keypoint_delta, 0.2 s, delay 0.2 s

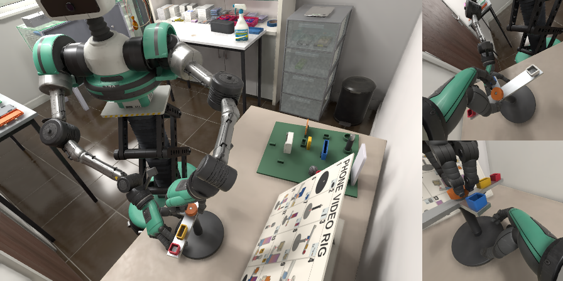R -173 691 355, 72 69 -4, 4 -9 -100, 72, tips 17 3 124, 24 90 126, 6 91 125, -10 40 66, -21 39 60. L -125 559 354, 0 100 0, 93 0 -38, 45, tips 14 -17 124, 23 -78 126, 6 -77 125, -10 -41 61, -21 -39 56. Base. Camera 721, -8 68 73, 99 12 0

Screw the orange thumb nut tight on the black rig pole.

R501506501498502503498499494t489496499i500500500m500500500r500500500l501500499 L502501499495501549504500454t500500500i501501500m500501500r500500502l500500502 B500500500
